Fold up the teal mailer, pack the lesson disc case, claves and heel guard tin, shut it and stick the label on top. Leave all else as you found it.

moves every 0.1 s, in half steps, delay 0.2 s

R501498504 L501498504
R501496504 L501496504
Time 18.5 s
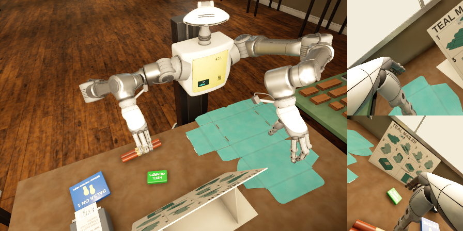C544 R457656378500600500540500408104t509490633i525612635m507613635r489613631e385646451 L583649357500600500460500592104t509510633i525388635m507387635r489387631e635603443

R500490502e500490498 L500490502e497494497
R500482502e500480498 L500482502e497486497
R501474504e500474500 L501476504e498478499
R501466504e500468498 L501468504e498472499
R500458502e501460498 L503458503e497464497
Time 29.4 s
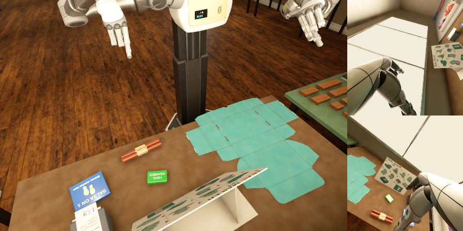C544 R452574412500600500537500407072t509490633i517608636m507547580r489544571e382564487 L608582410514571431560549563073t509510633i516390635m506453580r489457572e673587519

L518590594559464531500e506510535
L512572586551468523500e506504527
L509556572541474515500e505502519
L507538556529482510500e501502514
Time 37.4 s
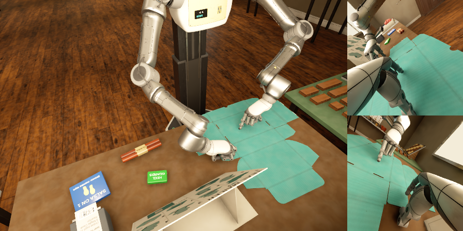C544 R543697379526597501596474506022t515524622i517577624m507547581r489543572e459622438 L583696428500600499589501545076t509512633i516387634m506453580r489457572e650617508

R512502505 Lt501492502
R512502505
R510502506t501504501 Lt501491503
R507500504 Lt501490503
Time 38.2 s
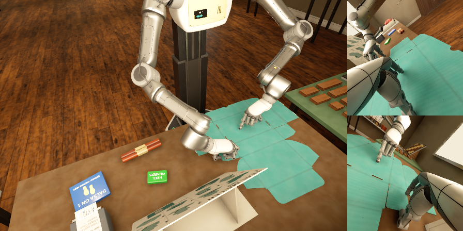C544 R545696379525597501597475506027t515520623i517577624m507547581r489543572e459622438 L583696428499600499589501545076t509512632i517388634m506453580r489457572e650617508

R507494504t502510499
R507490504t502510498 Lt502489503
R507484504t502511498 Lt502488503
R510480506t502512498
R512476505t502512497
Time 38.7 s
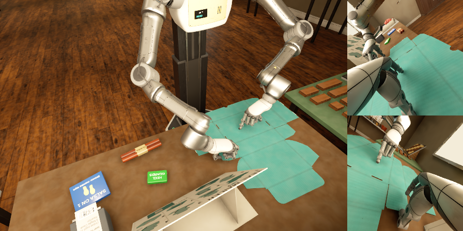C544 R545695379525597501596475507026t515520623i517577624m507547581r489543572e458621438 L583696428500600499589501545076t509512633i517387634m506453580r489457572e650617508

R514474507t503513497
R518472508 Lt502487503i500498499
R521472509t503513497
R523474511
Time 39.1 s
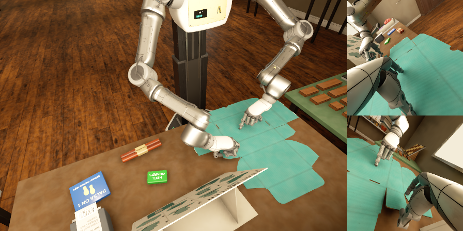C544 R545690379525597501597475506025t515521622i517577624m507547581r489543572e455620437 L583696428500600499589501545076t509512632i517387634m506453580r489457572e650617508

R526476512501500498500e499492494 Lt502486504i500498499
R526478514503500487500t502512499e497500503 Lt502487503
R523480517503500477500 Lt502488503
R518486516503500469500
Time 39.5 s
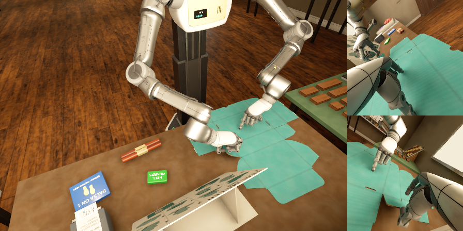C544 R548683381526596501596474507021t516526620i517577624m507547581r489543572e454618436 L583696428500600499589501545075t509512633i516388634m506453580r489457572e650617508

R516492515502500467500t501503502
R515496511502500467500t500498503 Lt502489503
R514498509503500470500t499494503 Lt502490503
R519502510502500481500t498491504 Lt501491502
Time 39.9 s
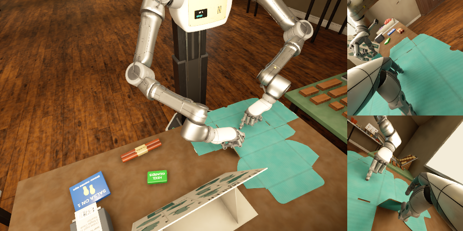C544 R552679383546589503588454506010t518536619i517577624m507547581r489543572e453624441 L583696428500600499589501545075t509512632i517388634m506453580r489457572e650617508

R523508511t498489504
R526512512t498487504
R525518510501500504500t497484505 Lt501492502i499496498
R529522512500500516500t497482505 Lt501493502i500496498
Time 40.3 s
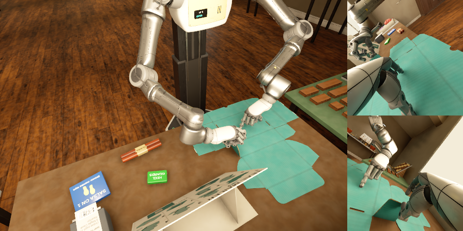C544 R556677385556583503583444506011t517535619i517577624m507547581r489543572e456626443 L583696428500600499589501545076t508512632i516388634m506453580r489457572e650617508

R538516512499500529500t498489502 Li500495498
R540512513498500535500 Lt501493501
R541514515499500537500t500499499e526466463 Li500494497
R541516515497500538500t501502499e534466463
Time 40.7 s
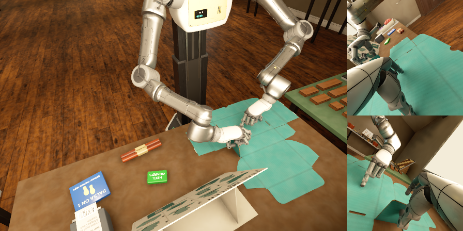C544 R562682387543590503590457506029t514517624i517577624m507547581r489543572e459623439 L583696428500600499589501545076t508513632i516388634m506453580r489457572e650617508

R541516515496500534500t501504499 Li500494497
R543522517497500521500t501505499
R545528518t501506499
R541538515t501506499
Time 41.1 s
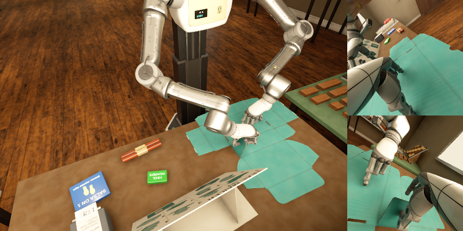C544 R569686390519598502598481507028t514518623i517577624m507547581r489543572e468618433 L583696428500600499589500545076t509511632i517387634m506453580r489457572e650617508

R532544513t501505499 Li499494497
R516530508t501504499
R505512503
hold
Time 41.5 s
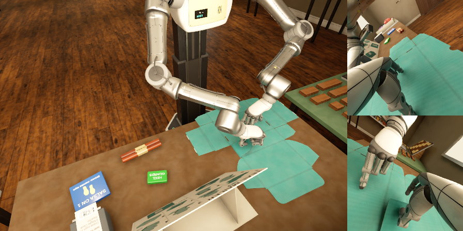C544 R577693393517598502598483507022t515524622i517577624m507547581r489543572e476622435 L583696428500600499589500545076t509511632i516386634m506453580r489457572e650617508

hold
hold
Rt500500501
Rt500499501
R500502498
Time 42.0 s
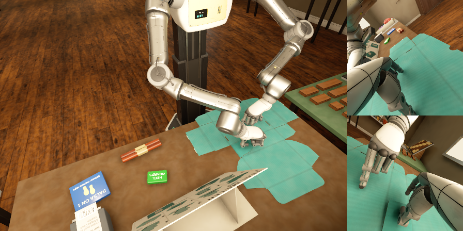C544 R577694393517598501598482507021t516525621i517577624m507547581r489543572e476622436 L583696429500600499589500545076t509511632i516386634m506453580r489457572e650617508

hold
Rt500498500
Li500494497
hold
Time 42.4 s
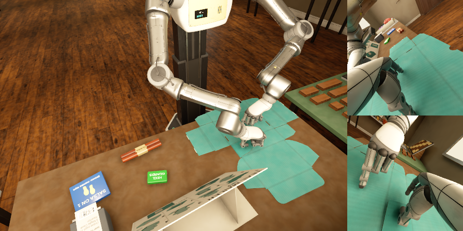C544 R577694393517598501598483507022t515525622i517577624m507547581r489543572e476622436 L583696429500600499589500545076t509511632i516386634m506453580r489457572e650617508

R484484494
R457450483t500498501
R439424476
R435414476t500499500
R427428487t500501500e423460486
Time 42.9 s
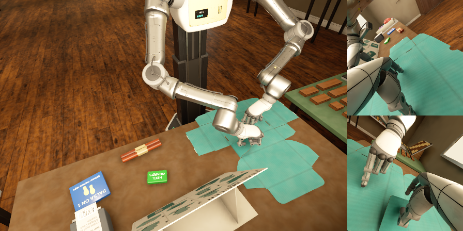C544 R569685390517598501598483507023t515523623i517577624m507547581r489543572e467618433 L583696428501600500589500545076t509511632i517386634m506453580r489457572e650617508

R412458502 Li499493496
R399486518
R393504527
R401516542502500500500
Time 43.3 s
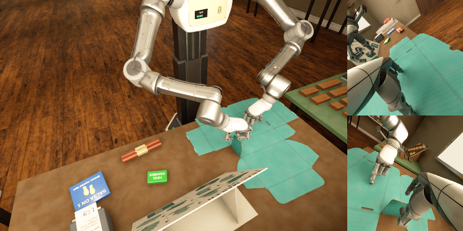C544 R551675390517598500598483507022t515524623i517577624m507547581r489543572e448612434 L583696428501600500589500545076t509511632i516386633m506453580r489457572e650617508

R416524561 Li499494497
R435530579501500498500
R451534590503500493500
R463536593503500493500
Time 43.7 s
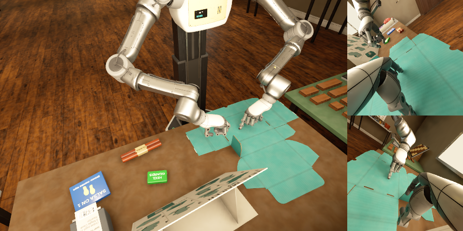C544 R534678400518598500598482507022t515524623i517577624m507547581r489543572e433612441 L583696428501600500589500545076t509511632i516385633m506453580r489457572e650617508

R468534590503500495500
R470532581501500496500
R472528574501498496500
R476526565501498496500
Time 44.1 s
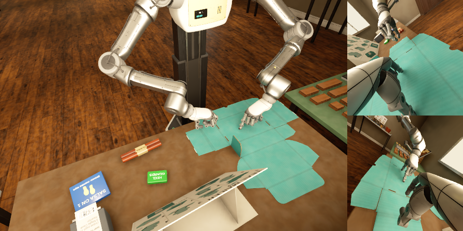C544 R525686421523597501597477506022t515524623i517577624m507547581r489543572e418615457 L583696429501600499589500545076t509511632i516385633m506453580r489457572e650617508

R480524556501500496500
R487526542
R492530529 Li500495497
R497532513
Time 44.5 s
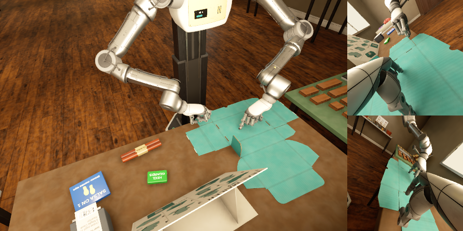C544 R520691433526597501596474506022t515524623i517577624m507547581r489543572e412616466 L583696429501600499589500545076t509511632i516385633m506453580r489457572e650617508

R501528504
R502518501
hold
R500506502
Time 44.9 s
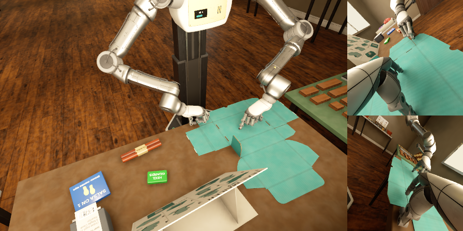C544 R520697434525597501596474506022t515525622i517577624m507547581r489543572e413618467 L583696428501600499589500545076t509511632i516386633m506453580r489457572e650617508

hold
Rt500498501
R505504503
R511504504
R514504505t500498501
R516506506
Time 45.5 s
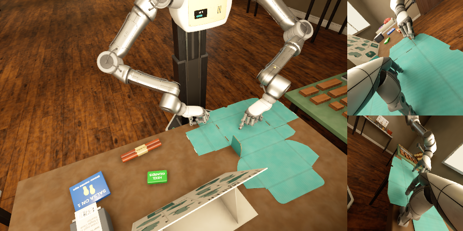C544 R520697435525597501597475506022t515524622i517577624m507547581r489543572e414619467 L583696428501600499589500545076t509511632i516386633m506453580r489457572e650617508

R514504507
R510504506
R507504504t500502501
R507504504t501504501
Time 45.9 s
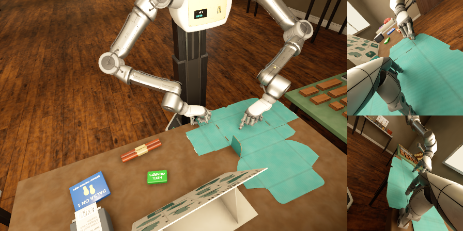C544 R522696435525597501597475506026t515521622i517577624m507547581r489543572e415620467 L583696428501600499589500545076t509511632i516386633m506453580r489457572e650617508

R505502505
R505502505501500498500t501506501
R505502505t501507500
Rt501508500
R505498505 Li500495497
